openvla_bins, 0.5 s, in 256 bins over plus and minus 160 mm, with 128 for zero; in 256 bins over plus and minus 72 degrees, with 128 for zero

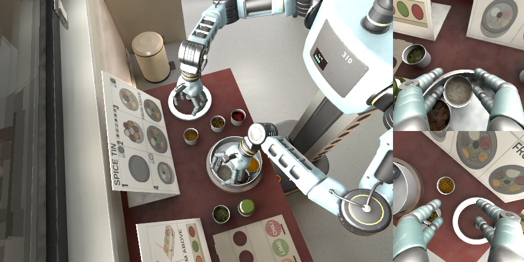R -29 -96 894, -8 60 80, -80 -51 31, 61, tips 19 -38 131, 19 38 131, -19 39 131, -19 -38 131. L 89 147 858, -49 63 60, -50 -77 40, 53, tips 19 35 131, 19 -35 131, -19 -35 131, -19 34 131. Base. Camera 910, -7 -43 -90

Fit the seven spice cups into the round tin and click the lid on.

128 128 128 128 128 128 139 128 128 128 128 128 128 128 128 128 128 128 128 128 128 128 128 128 128 140 128 131 128 128 125 128 128 121 129 128 135 129 128 128 128
